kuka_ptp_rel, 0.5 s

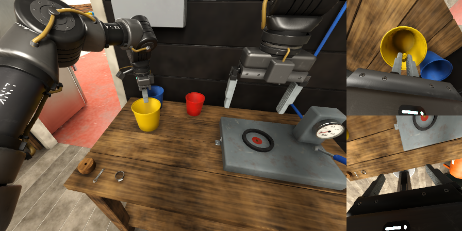R joints 140 16 -102 101 -84 47 172, 441 -121 321, 0 0 -100, 0 -100 0, 110. L joints 119 11 -134 61 -71 42 75, 653 243 160, 0 0 -100, 88 48 0, 13. Torso joints 691. Camera 134 15 518, 76 14 -64, 19 -98 0

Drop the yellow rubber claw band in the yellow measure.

R: PTP_REL {A1 0.02, A2 0.18, A3 0.09, A4 0.24, A5 0.03, A6 -0.03, A7 0.13}
L: PTP_REL {A1 -7.77, A2 2.86, A3 3.56, A4 3.78, A5 4.36, A6 -9.38, A7 3.97}
L: GRIP(11.7)
